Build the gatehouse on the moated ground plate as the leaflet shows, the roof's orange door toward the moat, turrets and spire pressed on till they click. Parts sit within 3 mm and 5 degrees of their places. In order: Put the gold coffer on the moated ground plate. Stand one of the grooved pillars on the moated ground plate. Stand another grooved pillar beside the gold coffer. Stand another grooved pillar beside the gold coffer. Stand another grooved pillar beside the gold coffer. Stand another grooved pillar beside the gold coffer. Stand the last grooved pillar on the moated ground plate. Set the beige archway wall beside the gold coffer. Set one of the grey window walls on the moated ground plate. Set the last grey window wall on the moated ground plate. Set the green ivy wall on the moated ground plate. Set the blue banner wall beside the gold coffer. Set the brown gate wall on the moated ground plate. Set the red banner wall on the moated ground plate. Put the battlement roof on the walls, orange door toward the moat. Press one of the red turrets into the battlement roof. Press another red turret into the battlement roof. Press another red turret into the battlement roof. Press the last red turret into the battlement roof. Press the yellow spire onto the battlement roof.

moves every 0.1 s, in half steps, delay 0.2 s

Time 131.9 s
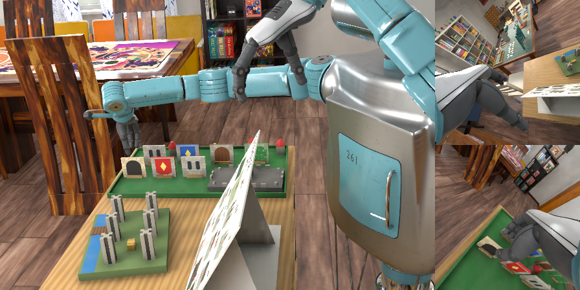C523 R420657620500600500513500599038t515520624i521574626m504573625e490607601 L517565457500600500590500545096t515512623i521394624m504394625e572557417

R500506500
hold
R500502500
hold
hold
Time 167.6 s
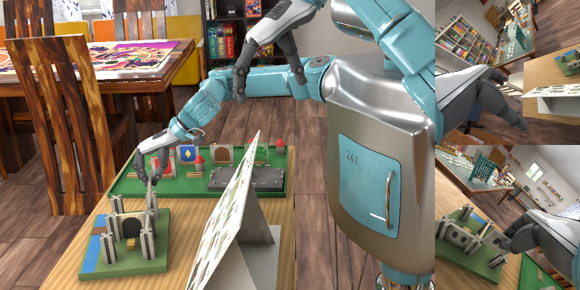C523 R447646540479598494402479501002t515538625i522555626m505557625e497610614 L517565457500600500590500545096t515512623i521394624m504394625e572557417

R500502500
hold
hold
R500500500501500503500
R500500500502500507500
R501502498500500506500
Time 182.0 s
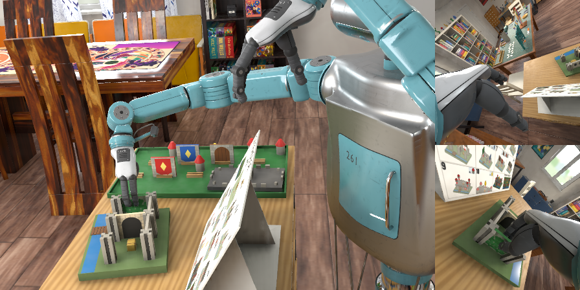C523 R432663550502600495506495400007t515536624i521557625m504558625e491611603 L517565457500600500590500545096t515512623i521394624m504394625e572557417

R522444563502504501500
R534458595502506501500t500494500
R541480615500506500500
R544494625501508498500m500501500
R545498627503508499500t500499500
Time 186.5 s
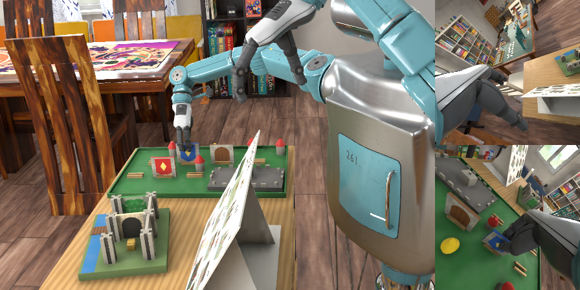C523 R462665636500600500487500401003t515536625i522552626m504554625e525599640 L517565457500600500590500545096t515512623i521394624m504394625e572557417

R485410431496496499500e507498505
R480424403496496499500
R473444386496496501500
R472462377494496500500
R472476373494494500500
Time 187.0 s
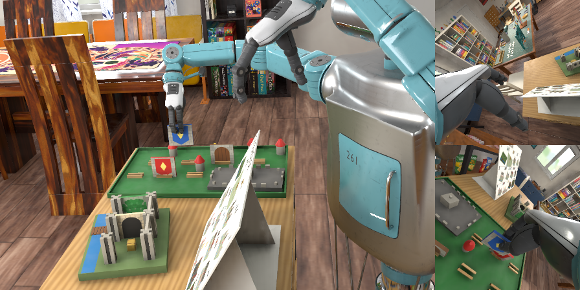C523 R458644619500600498490498401003t514536625i521552626m504554625e527597641 L517565457500600500590500545096t515512623i521394624m504394625e572557417

R472486371494494500500
R473492369493494502500
R473496369493494502500
R472500371494494500500
R470500370494494500500
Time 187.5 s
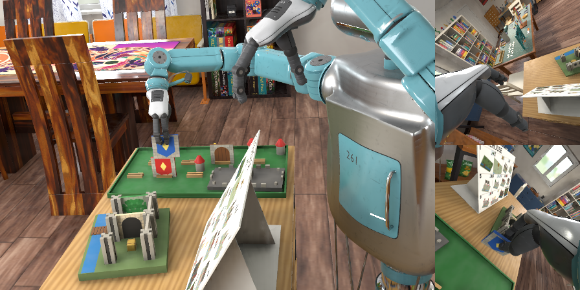C523 R451639584500600493495493400003t514536625i521552626m504554625e516599635 L517565457500600500590500545096t515512623i521394624m504394625e572557417

R470500370493494502500e441510440
R472500371495496502500
R472500371495496502500
R472500371496494501500t503513496m501497499
R470500370496496501500
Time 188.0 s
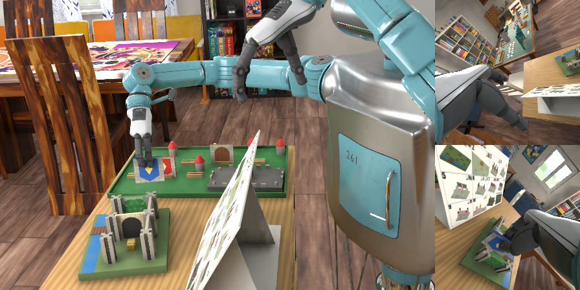C523 R444639549501599489500489401003t514536625i521552626m504554625e500603619 L517565457500600500590500545096t515512623i521394624m504394625e572557417

R472500371495496502500e455500401
R475502380495496502500e463496402
R476504396
R482516426497500501500
R489526454
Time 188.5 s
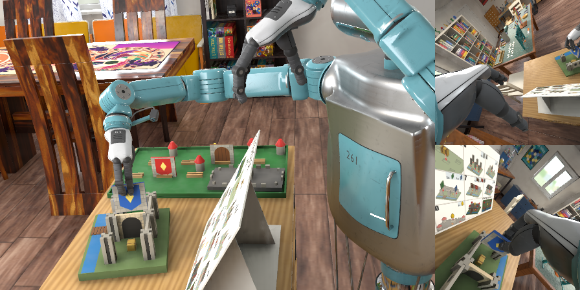C523 R437639515501599485505485401003t515536625i521552626m504554625e487604593 L517565457500600500590500545096t515512623i521394624m504394625e572557417

R494526481
R498518495
R499510502
R500508500
hold
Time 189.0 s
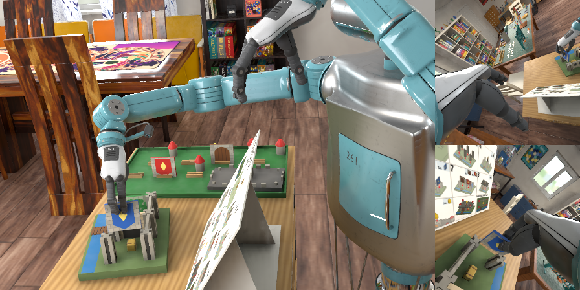C523 R435644506501599484505484401003t515536625i521552626m504554625e485606581 L517565457500600500590500545096t515512623i521394624m504394625e572557417

R500502500
hold
R499502502
hold
hold
hold
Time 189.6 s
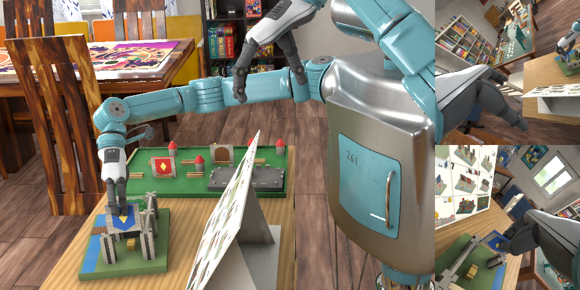C523 R435645506500599484505484401003t515536625i521552626m504554625e485607582 L517565457500600500590500545096t515512623i521394624m504394625e572557417

R502500501498504499500
R499504504493512495500
R498506506491514495500
R499506502
R499504502t504513496
R501506504
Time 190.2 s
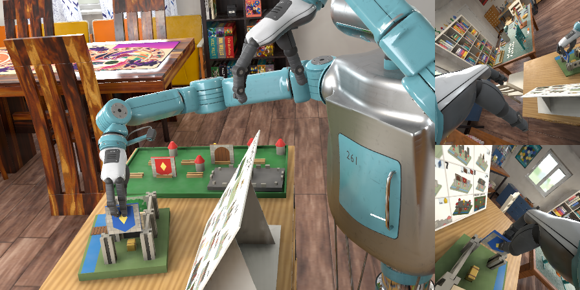C523 R435646506502598480498480402003t515536625i521552626m504554625e485609585 L517565457500600500590500545096t515512623i521394624m504394625e572557417

R501506503506500500500
R500506494515500501500
R500504487519500500500
R501504485519500500500
R500504487518500502500
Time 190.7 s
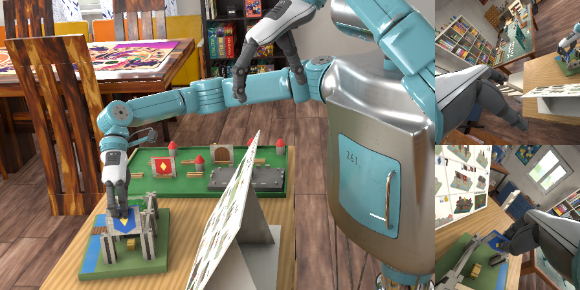C523 R435648506501599484497485401003t515536625i521552626m504554625e485608584 L517565457500600500590500545096t515512623i521394624m504394625e572557417

R501502492512500502500
hold
R500500500
hold
R500502500
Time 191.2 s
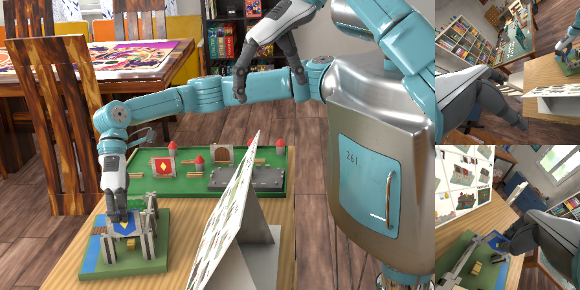C523 R435648504500600497497497400003t515536625i521552626m504554625e484605578 L517565457500600500590500545096t515512623i521394624m504394625e572557417

R501516498501500498500
R498536499503498499500
R498552499
R500560500500498500500e501524492
R500552500e502518494
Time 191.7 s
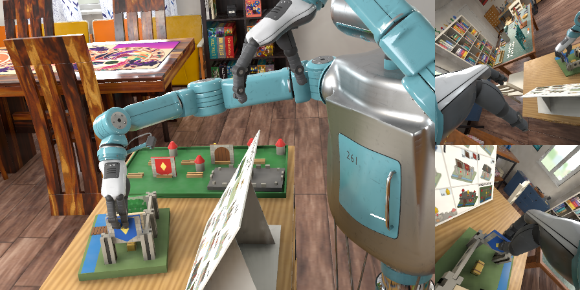C523 R434654504501600498498498400003t515536625i521552626m504554625e484607577 L517565457500600500590500545096t515512623i521394624m504394625e572557417

R500538500
R500520500
R500508500
hold
hold
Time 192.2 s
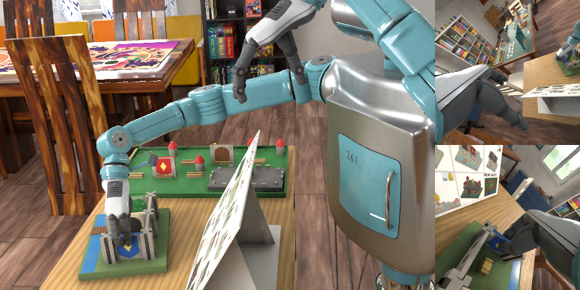C523 R435664504501600498499498400003t516536625i521552626m504554625e485612575 L517565457500600500590500545096t515512623i521394624m504394625e572557417

R500500500t503511497i499490496m500498499
Rt501505499i500496499m500499500
R500498500t500499500i500501500m500501500
R500494500t500499500
R500480500t500498500i500503501m500502500
R502464505i500504500m500503500
R516450533t501497499i500507500m500505500
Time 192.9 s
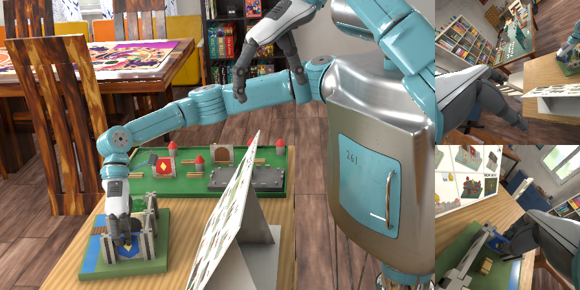C523 R435663504501600498499498400005t515533625i521552626m504555625e485611575 L517565457500600500590500545096t515512623i521394624m504394625e572557417

R529446566500502500500t500492500i500516499m500510500
R541462598t500491500i500516499m500511500
R549482616501502498500t500495500i500511499e540488629
R555494624501504498500e550486627
R555498624
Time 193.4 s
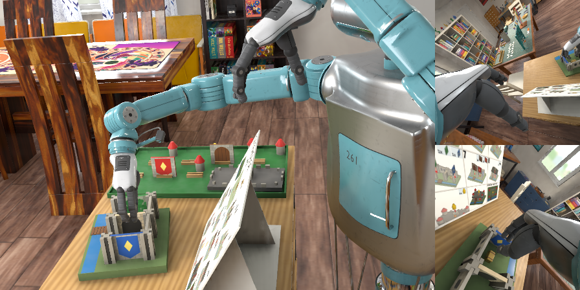C523 R440652517500600498498498400024t515526625i521566626m504565625e487607593 L517565457500600500590500545096t515512623i521394624m504394625e572557417

R555502624501502498500
R555502624501504498500
R554502626
R554502626503502499500
R555500624503504499500
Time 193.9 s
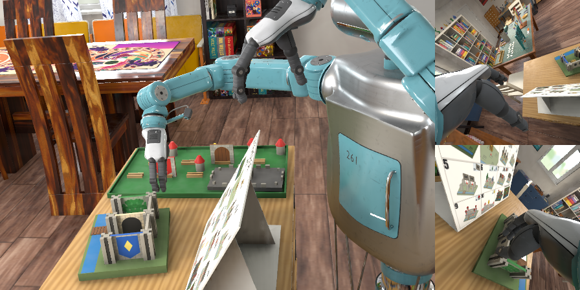C523 R454651550500600498494498400029t515525625i521569625m504569625e504604624 L517565457500600500590500545096t515512623i521394624m504394625e572557417

R555500624501504498500
R553500623501504498500
R553500623e589474536
R553500623503502499500e587484529
R553502623501504498500e582484521
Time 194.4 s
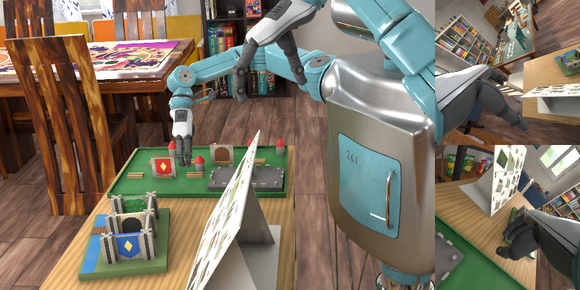C523 R468651584500600499490499400029t515525625i521569625m504569625e529596642 L517565457500600500590500545096t515512623i521394624m504394625e572557417

R553502623501504498500
R552502621503504499500
R547504611
R542512594
R529524566
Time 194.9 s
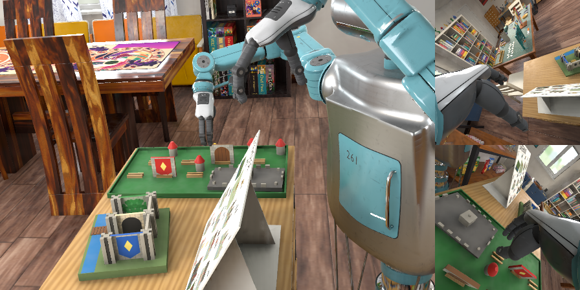C523 R482652617500600500487500401029t515525625i521569625m504569625e551591648 L517565457500600500590500545096t515512623i521394624m504394625e572557417

R514532537
R505526515
R501514504
R500508500
R500506500500502500500
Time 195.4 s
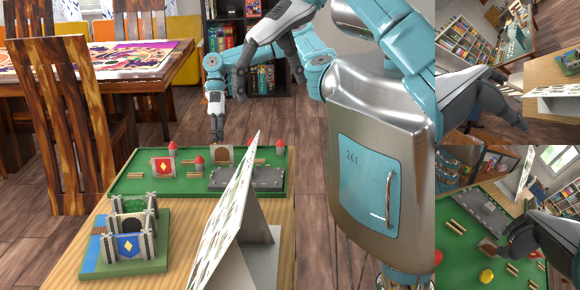C523 R489657632500600500487500401029t515525625i521569625m504569625e556592648 L517565457500600500590500545096t515512623i521394624m504394625e572557417

R500504500
R500502500
R500502500
hold
hold
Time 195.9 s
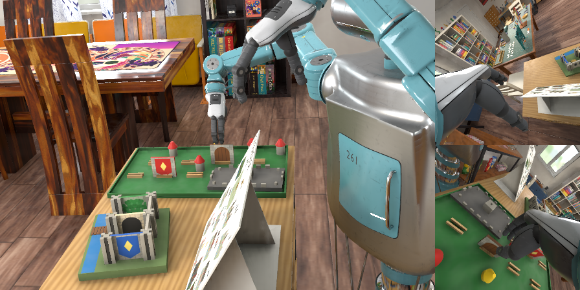C523 R489659632500600500486500401029t515525625i521569625m504569625e556592648 L517565457500600500590500545096t515512623i521394624m504394625e572557417

hold
R500520500t500507500i500495500m500495500
R500538500
R498542499500498500500t500506500i500495500m500495500
R500536500t500505500i500495500m500495500
R500522500t500505500i500495500m500495500
Rt500505500i500495500m500495500
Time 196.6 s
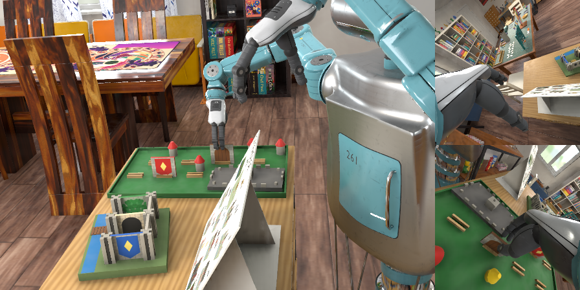C523 R489665632501600500487500401018t516531625i521564625m504564625e554593648 L517565457500600500590500545096t515512623i521394624m504394625e572557417

Rt500505500i500495500m500495500
Rt499505500i500495500m500495500
Rt499505500i500495500m500494500
Rt500502499m500499499
Rt501507497i500497498m500498498
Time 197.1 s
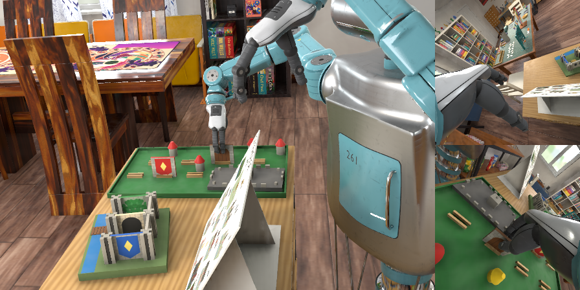C523 R489668632500600500487500401005t515537625i521557626m504557626e553594648 L517565457500600500590500545096t515512623i521394624m504394625e572557417

Rt501512496i499495498m500498498
Rt501514495i499493497m500496498
hold
Rm500495498
hold
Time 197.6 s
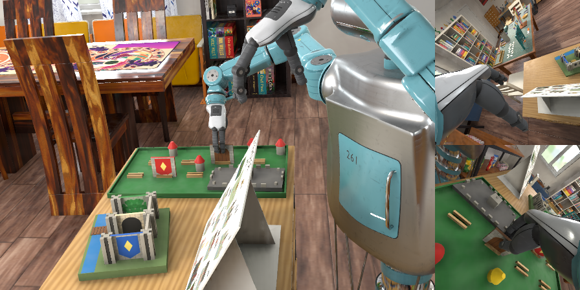C523 R489668632500600500487500401003t515539624i521556626m504556625e553594648 L517565457500600500590500545096t515512623i521394624m504394625e572557417

R500496500
R500480500
R499458497500502500500
R487428489499510502500
R470408476499520504500
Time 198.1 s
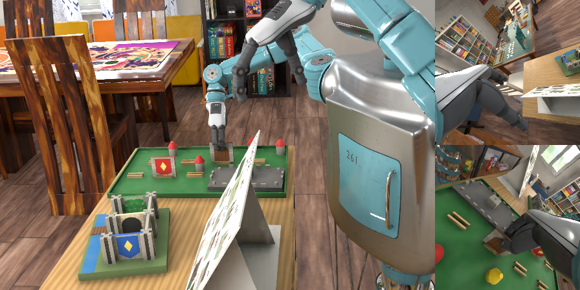C523 R489665632500600500487500401002t515539624i521556626m504556625e553594648 L517565457500600500590500545096t515512623i521394624m504394625e572557417

R446412455497530503500
R426426435494536504500
R414446420494540506500
R411464412494544506500
R411478406493548508500
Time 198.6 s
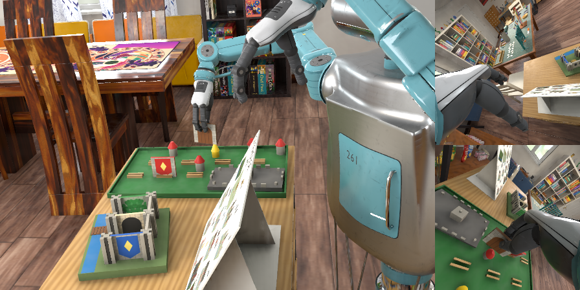C523 R476644621497600498463497407002t515539624i521556626m504556625e554590648 L517565457500600500590500545096t515512623i521394624m504394625e572557417

R410486401493550508500
R414494397493550508500
R420500392493548508500e428516482
R427502391493548508500
R429500389493548508500
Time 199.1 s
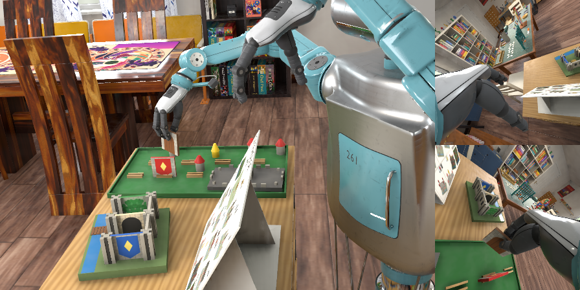C523 R452640594490599496427490432002t515539624i521556626m504556625e540588645 L517565457500600500590500545096t515512623i521394624m504394625e572557417

R433500386495546509500
R433500384494546511500
R437500379494544511500
R444500380495542509500
R452500387497536508500
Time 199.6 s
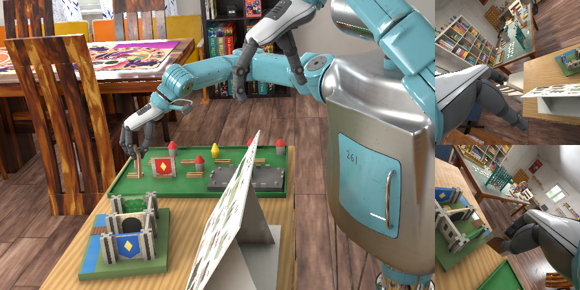C523 R434640564482598495407481469002t515539624i521556626m504556625e514602633 L517565457500600500590500545096t515512623i521394624m504394625e572557417

R462506399498528506500e431532392
R475518429501516503500
R485528460
R495528483
R499518496
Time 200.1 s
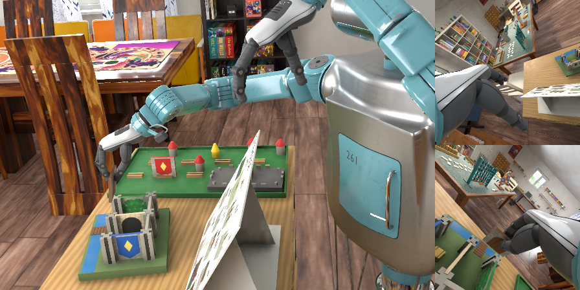C523 R424642539477597498403477494002t515539624i521556626m504556625e494615606 L517565456500600500590500545096t515512623i521394624m504394625e572557417

R500508500499500502500
R500506500
hold
R500504500t500511496i500491496
hold
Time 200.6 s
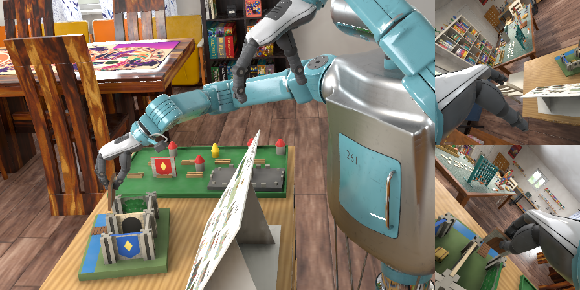C523 R423645538477597498403476494002t515539624i521556626m504556625e493617604 L517565457500600500590500545096t515512623i521394624m504394625e572557417

hold
Ri499493497m500496498
hold
hold
R499500502501502498500
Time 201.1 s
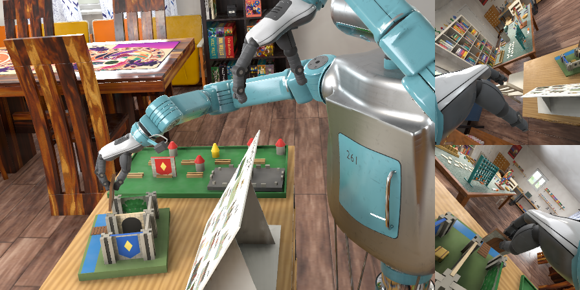C523 R423646538477597498403476493002t515538624i521555625m504556625e493617604 L517565457500600500590500545096t515512623i521394624m504394625e572557417

R499502502502504494500
R499504502502506494500
R500506500
R502506501
R506506500
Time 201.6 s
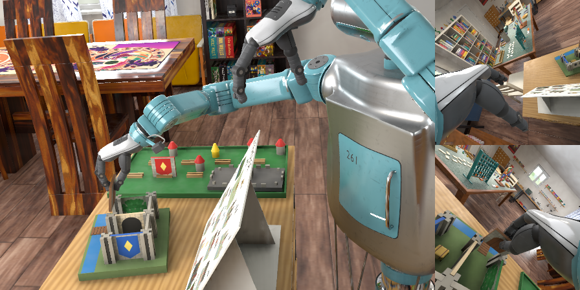C523 R423647538480598500402480496002t515538624i521555625m504556625e493617603 L517565457500600500590500545096t515512623i521394624m504394625e572557417

R504506501499500496500
R494506500500500487500
R488504498500500481500
R485502499501500479500
R487504500500500481500
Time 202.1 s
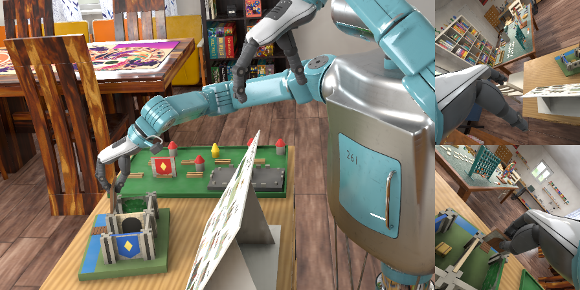C523 R423648538486599500401486496002t515538624i521555625m504556625e492617602 L517565457500600500590500545096t515512623i521394624m504394625e572557417

R492502499500500487500
hold
hold
hold
R500520500502500501500
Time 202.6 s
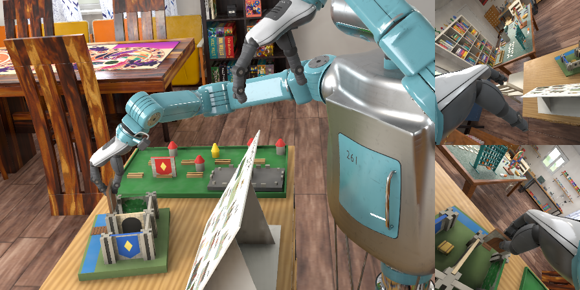C523 R422649538497600500400497496002t515538624i521555625m504556625e490616597 L517565457500600500590500545096t515512623i521394624m504394625e572557417

R500542500
R500558500
R500560500
R500550500500498500500
R500534500
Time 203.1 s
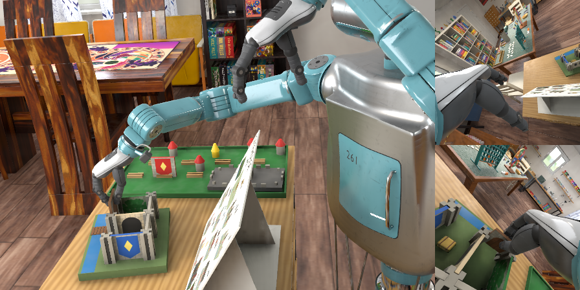C523 R422658538497600501400497496002t515538624i521555625m504556625e491619597 L517565457500600500590500545096t515512623i521394624m504394625e572557417

R500518500500500500500
hold
hold
Rt502512496
Rt501509497i500495498m501497499
R500500500t500503499i500498499m500499499
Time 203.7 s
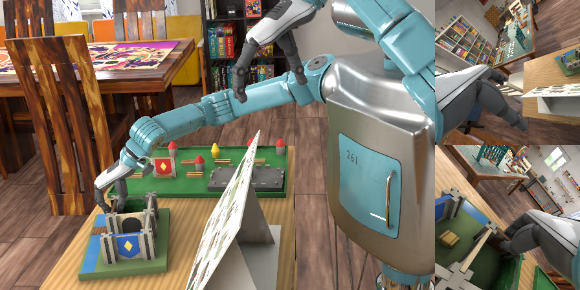C523 R422664538497600501400497496003t515538624i521556625m504556625e492622597 L517565457500600500590500545096t515512623i521394624m504394625e572557417

Rt500499500i500501500m500501500
R498498499t500499500i500501500
R498494499t500498500i500502500m500502500
R500480500t500498500i500502500m500503500e495486502
R500462506500498500500t500494500i500506500m500506500
R498448535500488500500t500489500i500511500m500510500
R494444568501474498500i500509500
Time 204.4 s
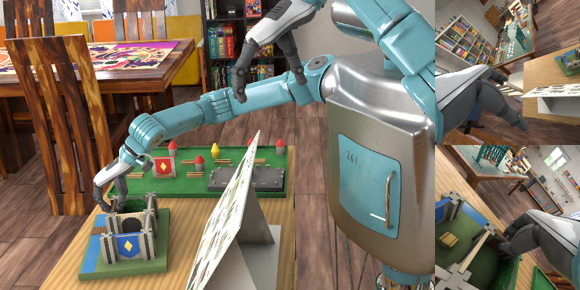C523 R421661538497600501400497495009t515535625i521558625m504559625e491621597 L517565457500600500590500545096t515512623i521394624m504394625e572557417

R497460597501458498500
R501480613499448497500m500502500
R507494615499444497500
R514500609501442498500
R520502603500442500500
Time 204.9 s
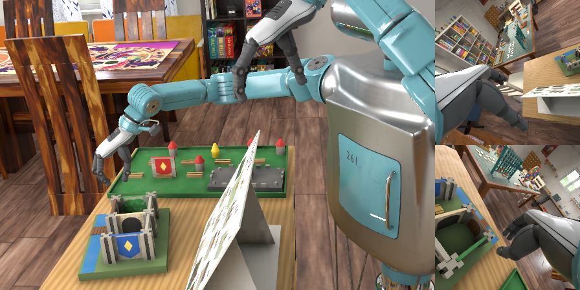C523 R421652560498600501407499463029t515525624i521568625m504568625e498614614 L517565457500600500590500545096t515512623i521394624m504394625e572557417

R524500598500442500500
R529498596501442498500
R535500596501442498500
R544500597501440498500
R552502598501442498500
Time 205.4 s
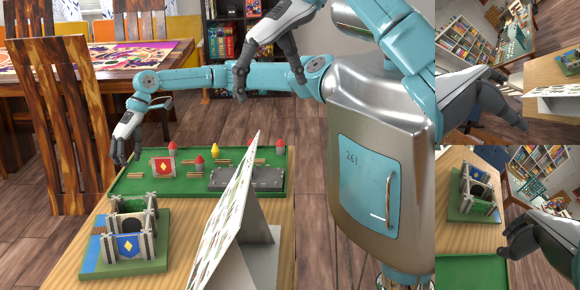C523 R427651588499600501439500421029t515525624i521568625m504569625e508608627 L517565457500600500590500545096t515512623i521394624m504394625e572557417

R558504593501446498500
R559510585501454496500
R548522562501470496500
R533532539501484496500
R517530519
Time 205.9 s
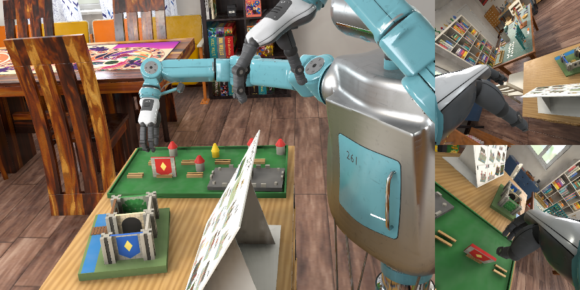C523 R441652612499600499482499402029t515525624i521568625m504569625e512606631 L517565457500600500590500545096t515512623i521394624m504394625e572557417

R507520505
R503514499
R500508500
R500506500
hold
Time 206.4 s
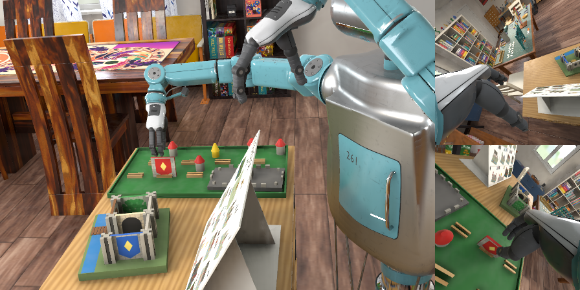C523 R444658616500600500486500401029t515525624i521568625m504569625e513607632 L517565457500600500590500545096t515512623i521394624m504394625e572557417

hold
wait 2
R498520499t501506500i500497501m500495500
R498538499500498500500
R500544500t500506500i500496500m500495500
R500536500t500505500i500494500m500495500
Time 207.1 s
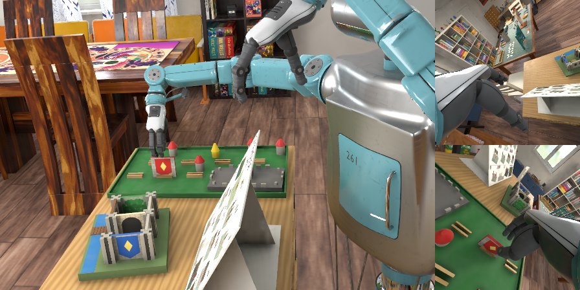C523 R444660616500600500486500401027t515526625i521568625m504568625e513607632 L517565457500600500590500545096t515512623i521394624m504394625e572557417

R500522500t500504500i500494500m500495500
Rt500505500i500494500m500495500
Rt500505500i500494500m500495500
Rt500505500i500494500m500495500
Rt500505500i500494500m500495500
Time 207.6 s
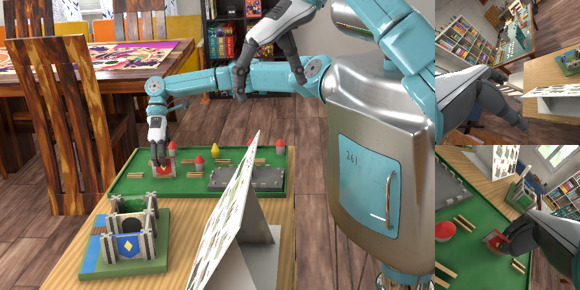C523 R444668616500600500487500401011t515534625i521560626m504559625e512610630 L517565457500600500590500545096t515512623i521394624m504394625e572557417

Rt500502499i500497499m500499499
Rt500506498i499496498m500499499
Rt501511496i499494497m500498498
Rt501513495i499493497m501497498
hold
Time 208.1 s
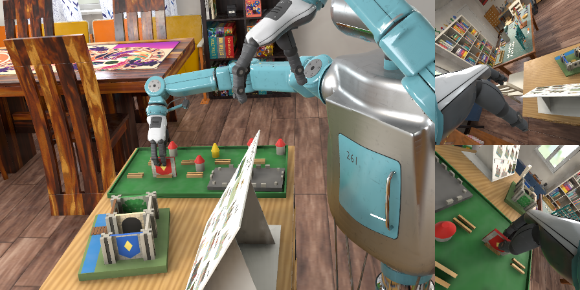C523 R444668616500600500487500401004t515536625i521555626m504556625e512610630 L517565457500600500590500545096t515512623i521394624m504394625e572557417

Ri500492497m500496498
hold
R500496500
R500480500
R499458497499502502500
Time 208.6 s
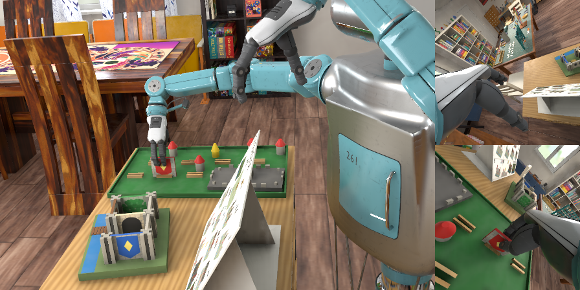C523 R444668616500600500487500401003t515538624i522555625m504556625e512610630 L517565457500600500590500545096t515512623i521394624m504394625e572557417

R491428484499512502500
R483406466497524503500
R469410438496534505500
R457424412494542504500e501482503
R452446393494548506500e492488497
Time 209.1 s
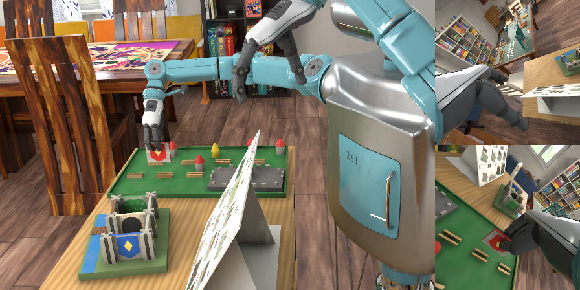C523 R441651611498600499475499403003t515538624i522555625m504556625e514605633 L517565457500600500590500545096t515512623i521394624m504394625e572557417

R451462382493552508500e488500491
R455478377493554508500
R461488373491556507500
R469494369491556507500
R474498365493556508500
